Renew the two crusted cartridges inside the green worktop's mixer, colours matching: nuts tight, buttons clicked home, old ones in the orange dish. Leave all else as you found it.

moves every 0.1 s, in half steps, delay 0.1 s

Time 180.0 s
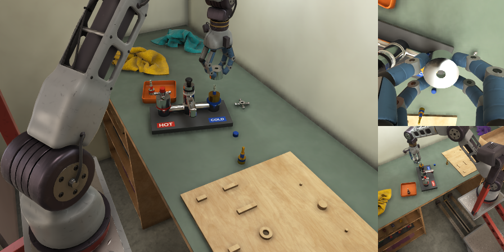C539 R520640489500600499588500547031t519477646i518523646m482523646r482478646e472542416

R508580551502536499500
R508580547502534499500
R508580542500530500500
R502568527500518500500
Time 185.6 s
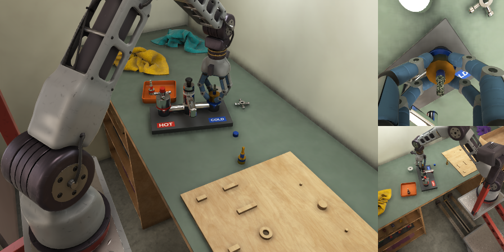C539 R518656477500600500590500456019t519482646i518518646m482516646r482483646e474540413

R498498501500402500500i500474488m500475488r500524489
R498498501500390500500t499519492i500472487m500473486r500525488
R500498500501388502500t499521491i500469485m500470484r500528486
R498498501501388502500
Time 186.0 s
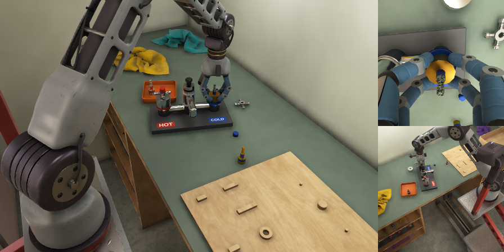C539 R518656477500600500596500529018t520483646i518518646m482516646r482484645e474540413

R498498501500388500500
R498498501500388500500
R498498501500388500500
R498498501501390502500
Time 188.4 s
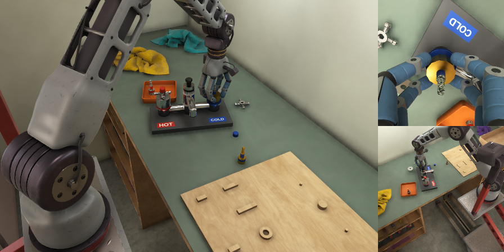C539 R518656477500600500424500435028t520478646i518522646m482521646r482479645e473540413

R500500500500604500500t499499501i500501500m500502500r500498501
R500500500499614498500
R500500500497614499500
R500500500500614500500
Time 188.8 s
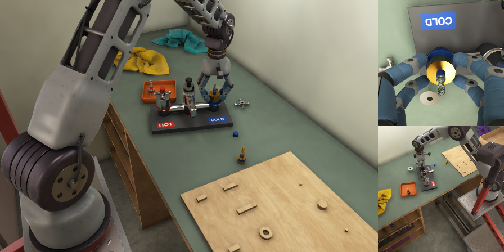C539 R518656477500600500400500509034t519474647i518525646m482526646r482474647e473540413

R500500500500616500500
R500498500500616500500
R500500500500614500500
R500500500500614500500
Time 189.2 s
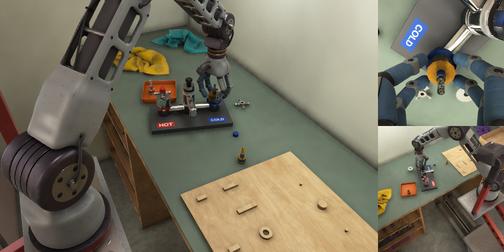C539 R518656477500600500432500573034t518474647i518525646m482526646r482474647e473540413

R500500500500616500500
R500500500499616498500
R500500500499614498500
R500500500500614500500
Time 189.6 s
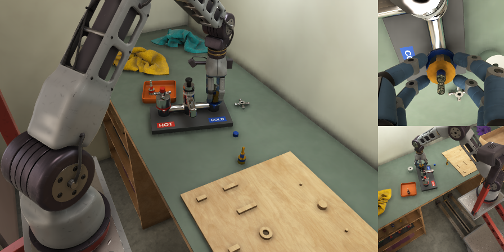C539 R518656477500600500508500600034t518474647i518525646m482526646r482474647e473540413

R500500500500616500500
R500500500500616500500
R500500500500614500500
R500500500500614500500
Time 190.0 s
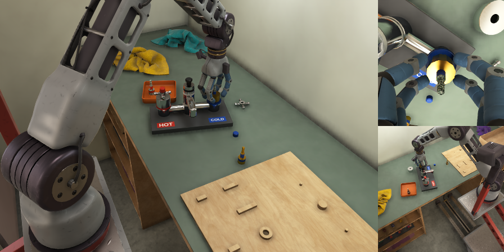C539 R518656477500600500579500561034t518474647i518525646m482526646r482474647e473540413

R500500500499616498500
R500500500499616498500
R500500500500614500500
R500500500500614500500
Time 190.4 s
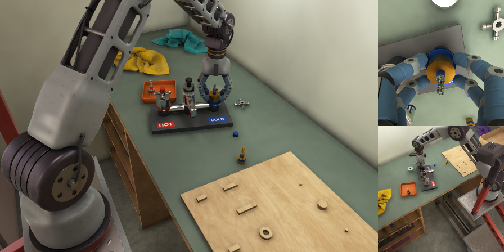C539 R518656477500600500598500482034t518474647i518525646m482526646r482474647e473540413

R500500500500616500500
R500500500499616498500
R500500500499614498500
R498500501500614500500
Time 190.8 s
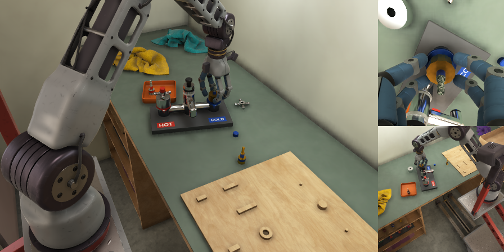C539 R518656477500600500553500415034t518474647i518525646m482526646r482474647e473540413

R500500500500612500500t500502500i500499500m500499500r500502500
R500500500500596500500t500506500i500496500m500496500r500505500
R500500500499574498500r500505500
R500500500500542500500t500506500i500496500m500496500r500505500
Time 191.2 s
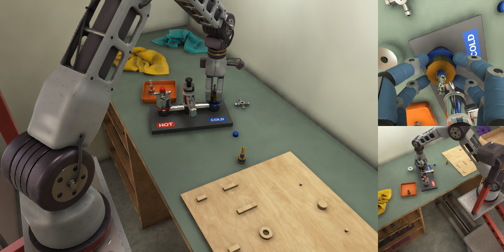C539 R518656477500600500478500402031t518477647i518524646m482525646r482476647e473540413

Rt500506500i500496500m500496500r500505500
R500500500500502500500t500501500i500496501m500496501r500505500
Ri500499500m500496500r500501500
Rt500507498i500494498m500495498r500507498
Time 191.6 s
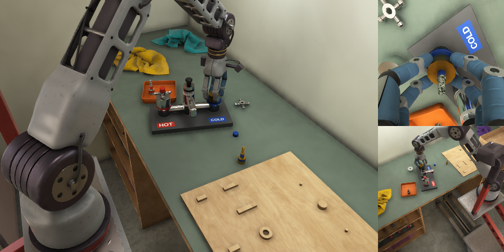C539 R518656477500600500460500408023t519481647i518520647m482521647r482481647e473540413

Rt500516494i500483493m500484493r500518492
R500502500500496500500t500520492i500477490m500478491r500525489
R499500498500472500500t500519492i500476490m500477490r500524489
R499498498500444500500t499520491i500474488m500475489r500526488
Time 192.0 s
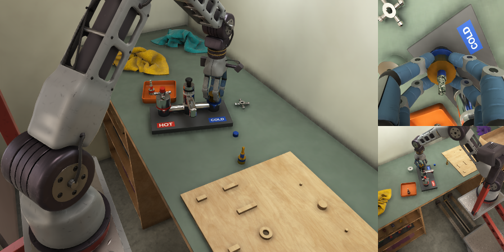C539 R518656477500600500467500405018t519484646i518518646m482518646r482483646e473540413

R499498498500416500500t499521490i500471486m500473487r500529486
R499500498500396500500t499522489i500470485m500472486r500530485
R500498500500386500500
R502498499498384501500
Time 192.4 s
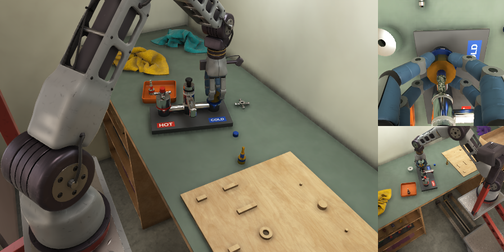C539 R518656477500600500525500403017t520485646i518518646m482517645r482484646e473540413

R502498499499384503500
R502498499501384502500
R502500499501384502500
R500500500500386500500
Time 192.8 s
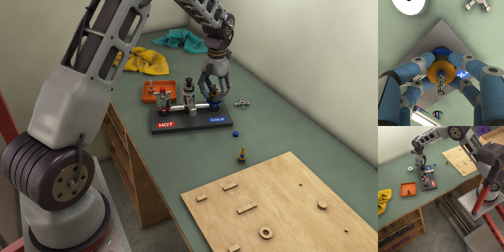C539 R518656477500600500593500464017t520485646i518518646m482517645r482484646e473540413

R500498500500386500500
R500500500501384502500
R502500499501384502500
R500500500500384500500
